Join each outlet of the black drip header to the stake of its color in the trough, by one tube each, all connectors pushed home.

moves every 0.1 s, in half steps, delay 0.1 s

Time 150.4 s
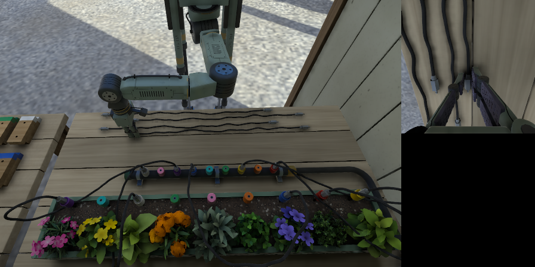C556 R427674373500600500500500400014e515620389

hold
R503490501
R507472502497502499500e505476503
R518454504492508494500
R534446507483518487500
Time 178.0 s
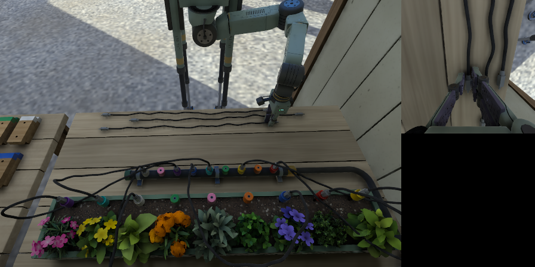C556 R570674385500600500498500600014e590609473

hold
hold
Re496478499
Re491458499
Re490454501
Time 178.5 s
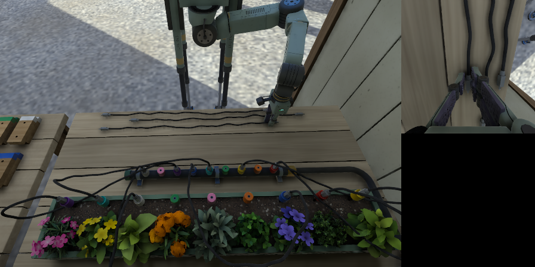C556 R570674385500600500498500600014e589607473

R500490500
R500472500501502502500
R499450503504508507500
R499432504511518513500
R497420505517524524500
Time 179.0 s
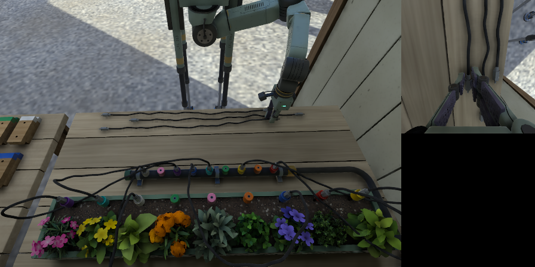C556 R570666385497600502502498600014e587600473

R492420503522520535500
R484420495521512544500e493496449
R471426484517496545500e492500452
R460432476511480545500e496508463
R449448467505468540500
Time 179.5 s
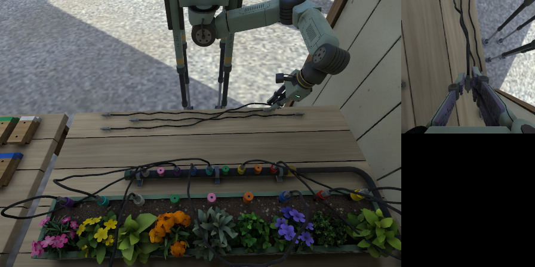C556 R565645384464591518513486598014e586598463

R442466460498460537500
R439482457489456531500
R438488455484454529500
R438496455483456525500
R440500453480454522500e512526553
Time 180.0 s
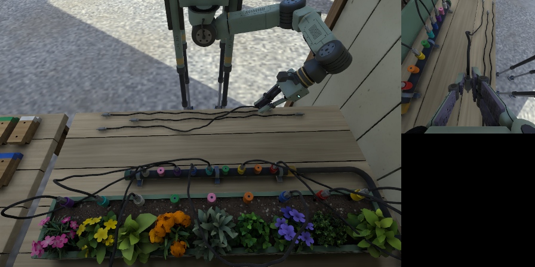C556 R550638373436576493480492598014e588604465

R443504452477454520500e510526554
R446506453474454522500e509532552
R450512452474456522500e508534548
R455512454473458520500
R457512455474460517500
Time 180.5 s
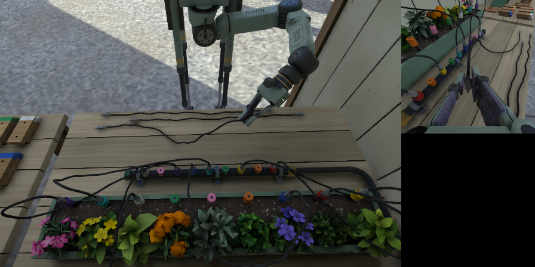C556 R535640360434558452443504582014e590611477

R462514456474462517500
R466514457474464517500
R469514458474466517500
R473514463478470516500
R473516465478472516500
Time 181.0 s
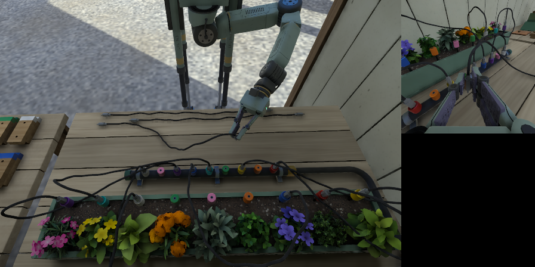C556 R526643348448534422419509558014e590610480

R475516464478472516500
R479514463478472516500e476440422
R485514463480472515500e487492424
R486516465482472515500e497532429
R488518466482474515500e500550432
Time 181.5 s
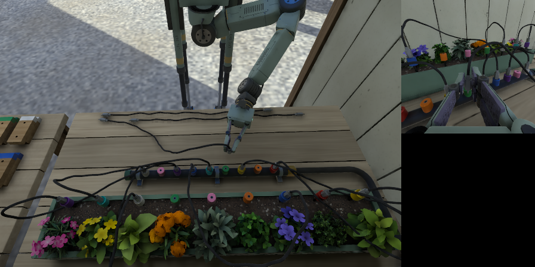C556 R521646338464513407407505536014e585597463

R489516468485480511500
R490514470492488507500
R494510475497494503500
R495504485
R497502492
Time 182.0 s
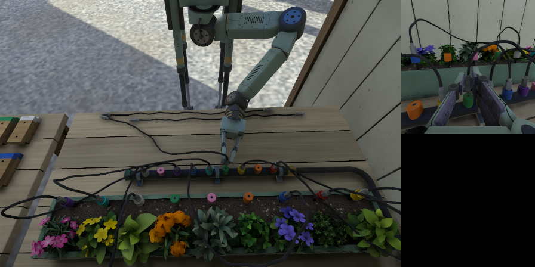C556 R518651330479500402402500521014e585607449

hold
hold
hold
hold
hold
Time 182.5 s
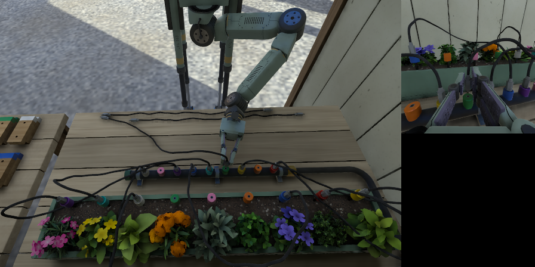C556 R518651329479500402402500521014e584608448

hold
R499504498
R499510496
R499516496
R499518498
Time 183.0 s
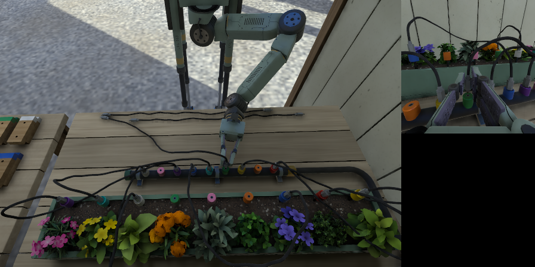C556 R518652329479500402402500521014e584609448

R500522500
R501524502
R501528502
R500534500
R500540500
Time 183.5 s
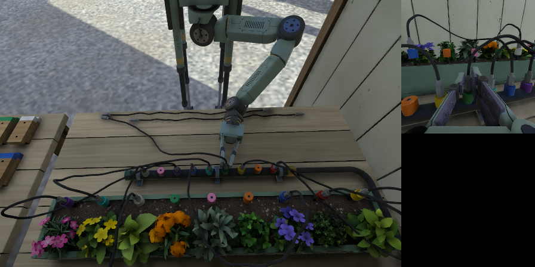C556 R518655329479497402402501521014e585614447

R499548498
hold
hold
R502528499
R502516499
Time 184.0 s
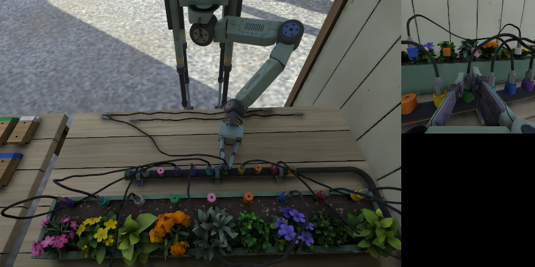C556 R518657329479496402402501521014e585618446

R501504502
R501496502
R501494502
hold
hold
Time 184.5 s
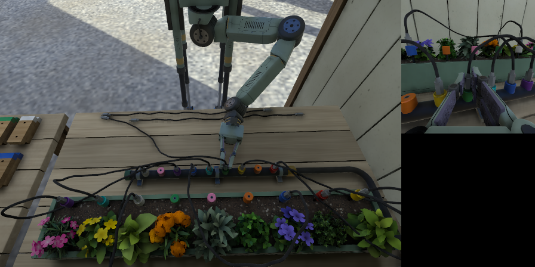C556 R518657328479500402402500521014e585614447

R500498500
hold
hold
hold
R500500500
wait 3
R500500500500500500510
R500500500500500500505
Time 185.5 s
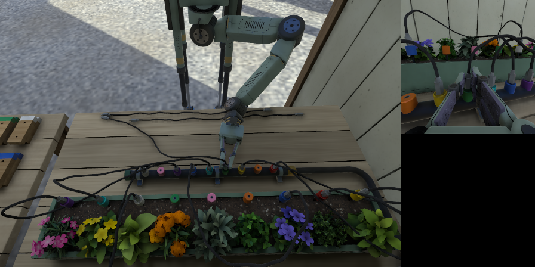C556 R518657328479500402402500521014e585613447

hold
hold
R500500500
R501494502
R501490502
R501492502
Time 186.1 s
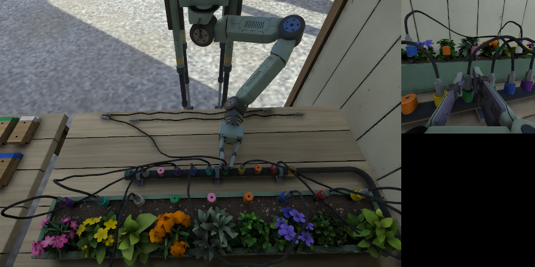C556 R518656329479500402402500521019e585613447

hold
hold
R500500500500500500481
hold
hold
hold
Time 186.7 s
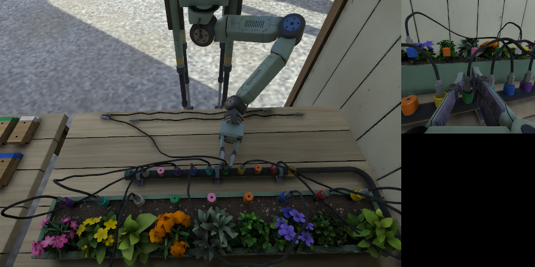C556 R518655329479500402402500521016e585612447

hold
hold
hold
hold
hold
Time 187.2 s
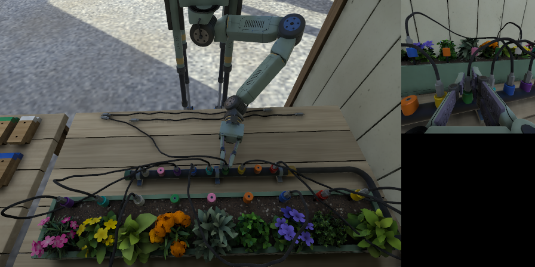C556 R518655329479500402402500521014e585612447

hold
R500508500
R500516500
R500526500
R499534498
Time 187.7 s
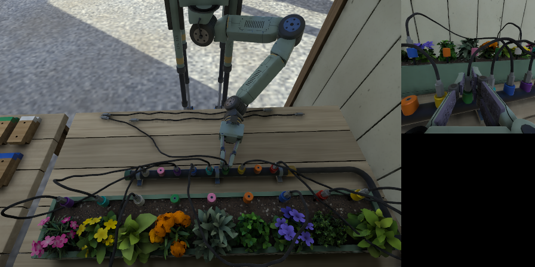C556 R518655329479499402402500521014e585613447

R501542497
R501548497
R501548497
hold
R499534498
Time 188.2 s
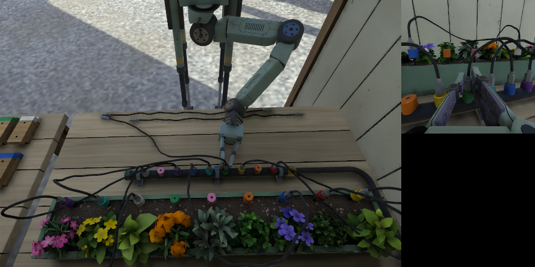C556 R518656329479495402402501521014e586618447

R499524498
R499512498
R499504498
R499502498
hold
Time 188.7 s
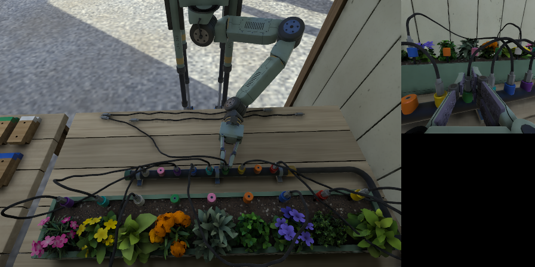C556 R518656329479499402402500521014e585615447

hold
R499502498502500499510
hold
hold
hold
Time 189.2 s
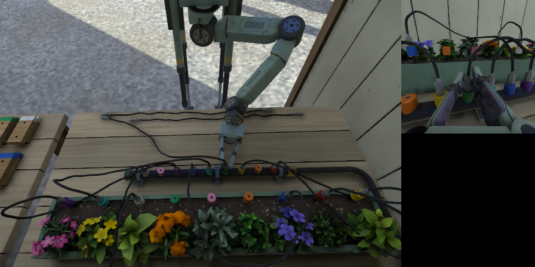C556 R518656329479500402402500521020e585614447

R502498506500498500500
R503496514503496501500
R505492521506488506500
R505490526511478513500
R503492528517470520500
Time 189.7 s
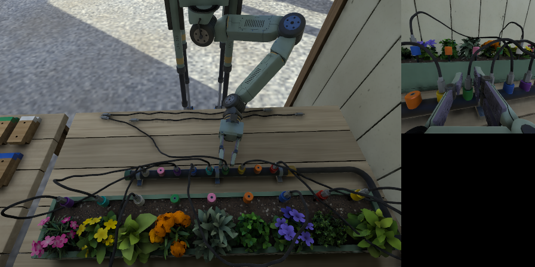C556 R519655331483502401401497517024e585611448

R505494532522464522500e482454479
R504492537524460526500e478456474
R501494540524460528500
R497494541526460527500
R493494542526460527500
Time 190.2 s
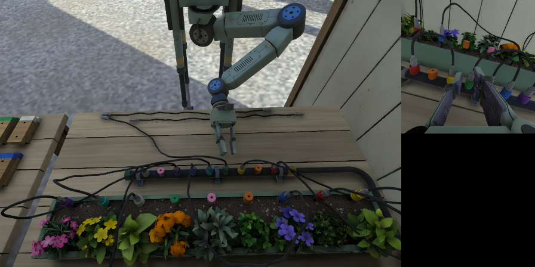C556 R519653340513521403405476483024e581601443

R482494546525460531500
R472492549526460533500
R463490553526462533500
R450488557526464533500
R432484561526466533500e457502434
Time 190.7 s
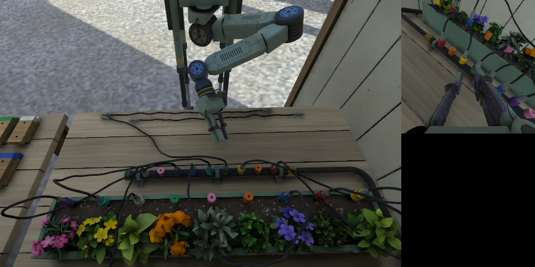C556 R514651353534549420427461444024e575599433

R415482567527468535500e444496428
R400480568526472533500e429468433
R390478567525474531500e421464434
R381478566522478528500e413480430
R377480561522482526500e410486433
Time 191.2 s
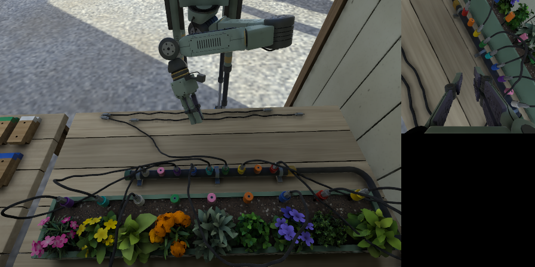C556 R494646369534574442455459420024e559595416

R374480558521486525500e404458454
R373480554520490523500e403458463
R369482551518492521500e400478460
R368484547520492521500e397496459
R367488545519494519500e395502464
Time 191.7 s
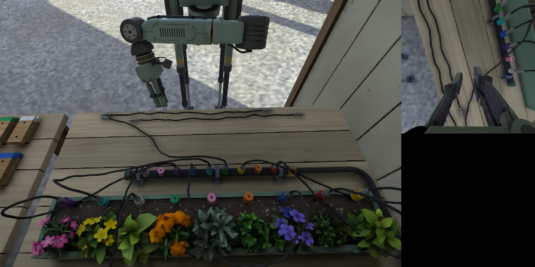C556 R457640387522590463476469408024e534587403

R365492539519496519500e395506470
R365496533518498517500e392512475
R364502529520500516500e394520479
R366512522522504516500e397528484
R374520509522506514500e405536488
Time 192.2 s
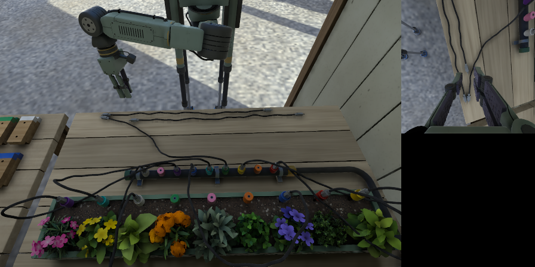C556 R422639397509598481483483403024e505589395

R393528496518506511500e419540492
R413534487516506509500e434542493
R437536483513506506500e454538495
R458534481508504506500e472528497
R475526483
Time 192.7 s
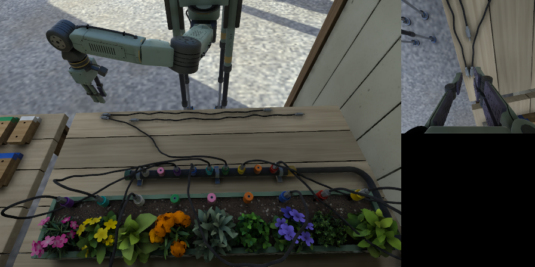C556 R396646396501600498478499402024e484599393

R487516487501500502500
R494508494
hold
hold
hold
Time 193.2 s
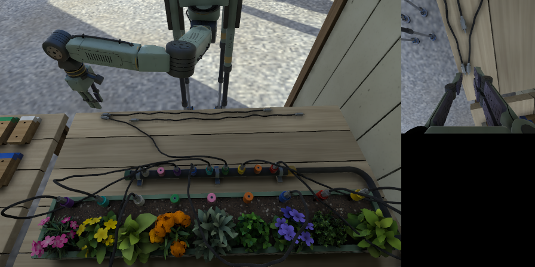C556 R392650394500600500478500403024e482601393

R516526492
R533554487
R541574484500498500500
R536576488e540534487
R521566493e525526492
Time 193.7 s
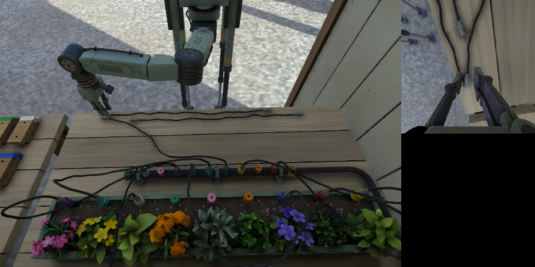C556 R399662391500600500478500402024e488607390

R508552497e509522495
R500538500
R496528501
R485514505
R472506510
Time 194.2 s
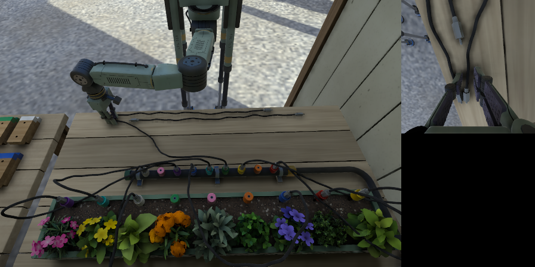C556 R400673391500600500478500402024e491613389

R464502512
R463500510
R477500506
R490500501
hold
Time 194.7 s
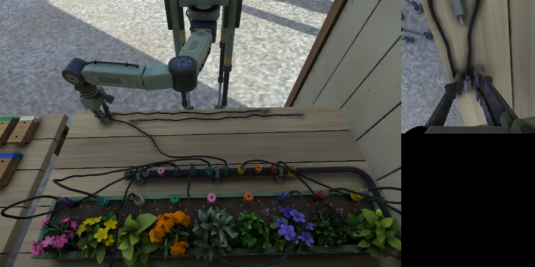C556 R392674393500600500478500402024e483614390

hold
R494500502
R492500503
R494500502
R498500501
hold
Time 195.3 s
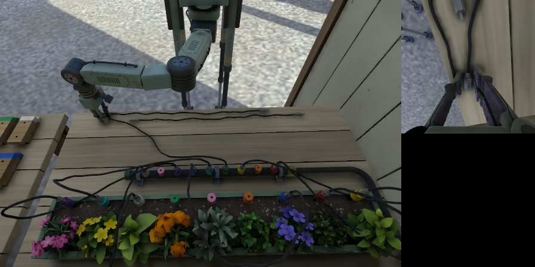C556 R391674393500600500478500402024e481614390

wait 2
R504500499
R506500500
R506500500
Re504490501
hold
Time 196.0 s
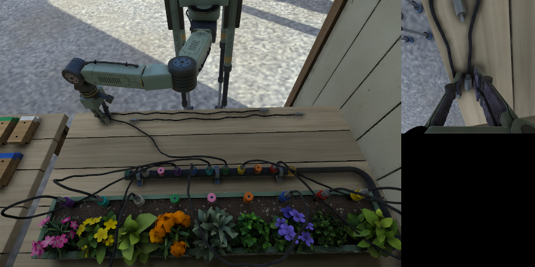C556 R392674394500600500478500402024e482614390

hold
R500500500500500500476
hold
hold
hold
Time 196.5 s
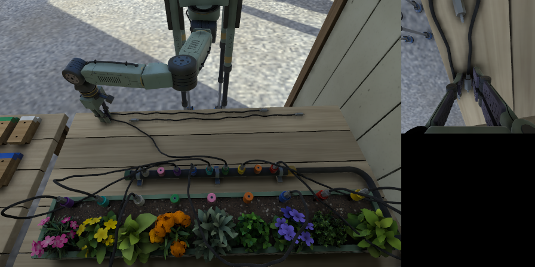C556 R392674393500600500479500402017e483613390

hold
hold
hold
hold
R500496500
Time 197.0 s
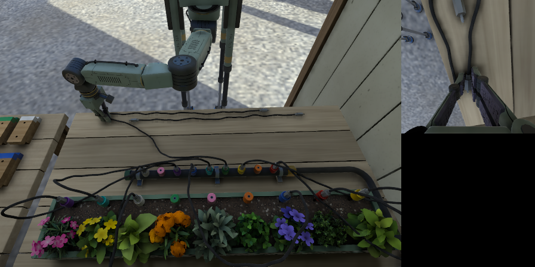C556 R392674393500600500478500402012e483613390

R502480499
R503460495498500501500
R506438487492506507500
R513422477484514514500
R519416468475520521500e561456500
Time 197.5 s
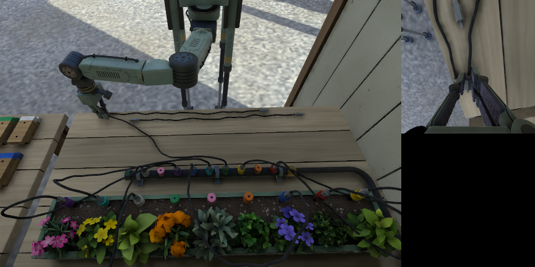C556 R393666392498600497477497403012e484610390

R521422463468526524500e575458502
R521430461464528525500e582466504
R522434459462528525500
R523436456461528522500
R526430451457526517500
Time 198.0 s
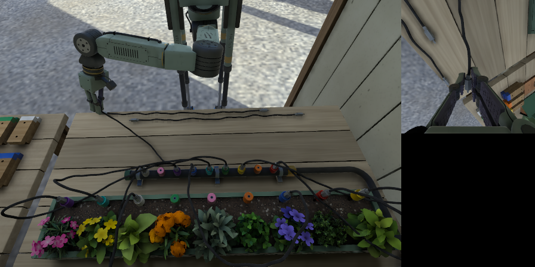C556 R398645382473592472460463416012e504600391

R534418444455520509500e568470519
R544404437453514503500e563462525
R551400432451508500500e554490516
R555400426451504498500
R558402423453502497500
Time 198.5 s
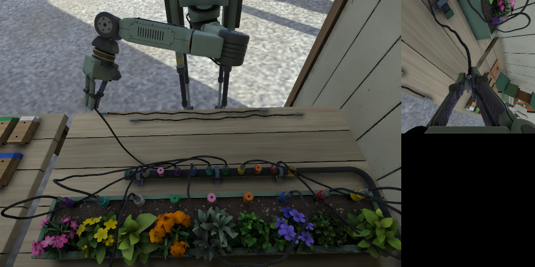C556 R409622367459571443451430448012e522595395

R561404424454500496500e551506514
R567410423454498496500e553516514
R572416419454496495500
R575422422453494493500
R581424420453492491500
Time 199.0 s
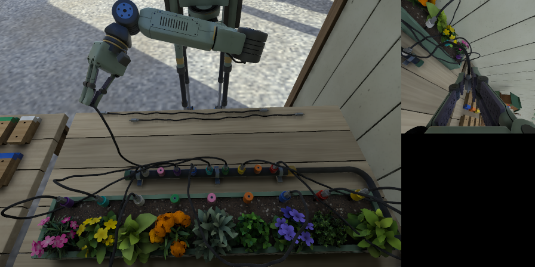C556 R426597346461543418448417481012e537595401

R584434419453490491500
R586444418454490488500
R591456419454490484500e549514528
R597472419455488479500e549522526
R601496424456488475500e548534524
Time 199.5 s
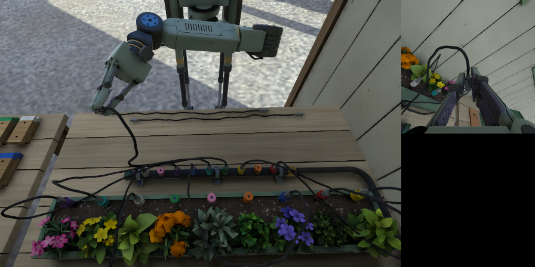C556 R449580324472508404438422512012e551596408

R596522429459488467500e547548520
R589552438463492460500e545556521
R577580446470496455500
R560604459486490452500
R542618467501482453500
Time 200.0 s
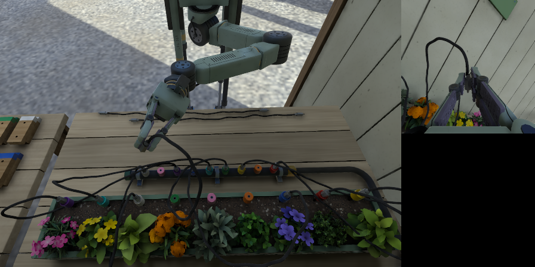C556 R473588306477482405416454529012e563609414

R523616473511480456500
R511612475513482458500
R502594480512486462500
R497580484512490466500e470474481
R496560489507494478500
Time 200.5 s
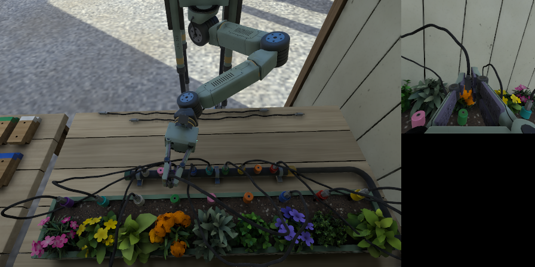C556 R480618299486495401401491514012e561608412

R497544492504496492500
R498528494
R501514496502500499500
hold
R500502500
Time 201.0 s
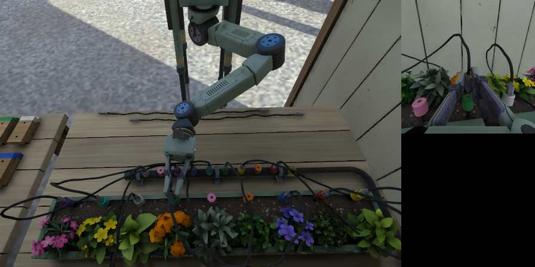C556 R479629297489500401401500511012e557608409

hold
hold
hold
hold
hold
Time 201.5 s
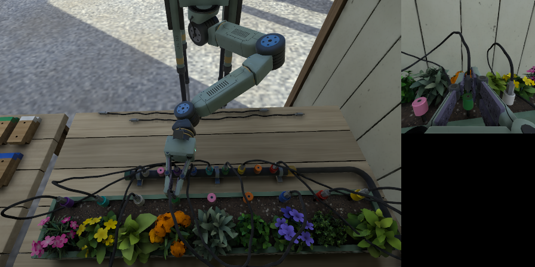C556 R479629297489501401401500511012e557608409

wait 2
R500502500
R501506502
R501512502
R500518500
R499520498
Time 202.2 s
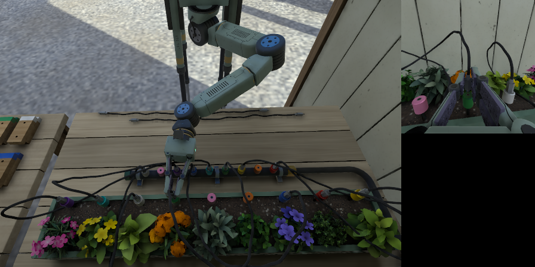C556 R479630297489501401401500511012e557609409

R499520498
R500522500
R500528500
R500534500
R500538500
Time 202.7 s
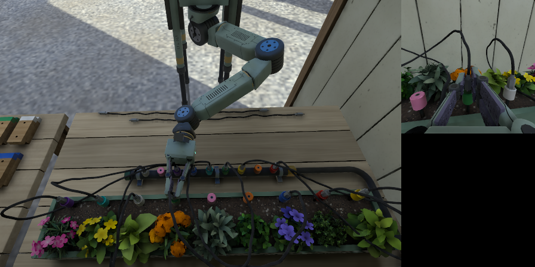C556 R479633297489498401401500511012e557613408

R499546498
R499552498
hold
R501548497
R501532497
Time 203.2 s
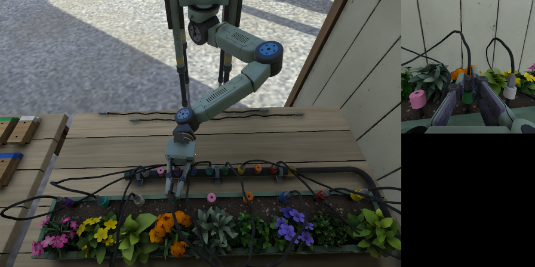C556 R479635297489496401401500511012e557616408

R499520498
R500506500
R500496500
R500494500
hold
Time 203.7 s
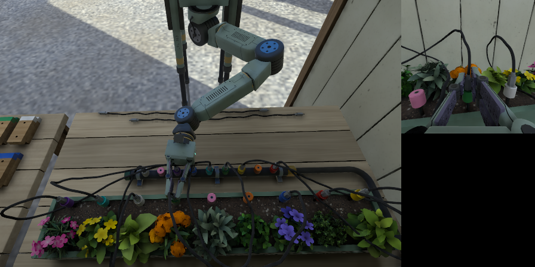C556 R479635297489500401401500511012e557613408

R501494502
hold
R500498500500500500500
hold
hold
hold
